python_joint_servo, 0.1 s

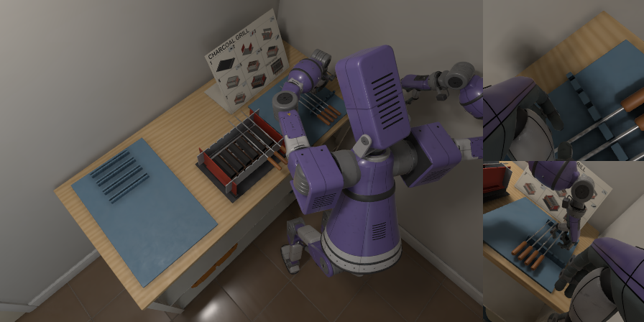R joints 113 105 -58 138 111 -71 2, 321 -287 252, 0 0 -100, 82 57 0, 28, tips 15 25 124, 23 69 125, 6 68 125, -10 40 66. L joints 106 1 -82 54 79 -74 -8, 574 -79 55, -17 30 -94, -47 81 34, 8, tips 18 -30 107, 18 -64 108, 6 -44 74, -10 -40 66. Torso joints 426. Base. Camera -273 512 1222, 44 -12 -89, -24 -97 1
right.servo_j([1.968, 1.824, -1.009, 2.404, 1.943, -1.245, 0.038])
right.gripper.move(0.028)
right.move_thumb(0.015, 0.025, 0.124)
right.move_index(0.023, 0.069, 0.125)
right.move_middle(0.006, 0.068, 0.125)
right.move_ring(-0.010, 0.040, 0.066)
left.servo_j([1.854, 0.012, -1.425, 0.947, 1.380, -1.289, -0.132])
left.gripper.move(0.008)
left.move_thumb(0.018, -0.030, 0.107)
left.move_index(0.018, -0.064, 0.108)
left.move_middle(0.006, -0.044, 0.074)
left.move_ring(-0.010, -0.040, 0.066)
torso.move(0.426)
base.move(0.000, 0.000, 0.000)

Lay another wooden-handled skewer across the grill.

left.servo_j([1.828, 0.013, -1.431, 0.942, 1.366, -1.266, -0.138])
left.move_index(0.018, -0.063, 0.108)
left.move_middle(0.006, -0.044, 0.073)
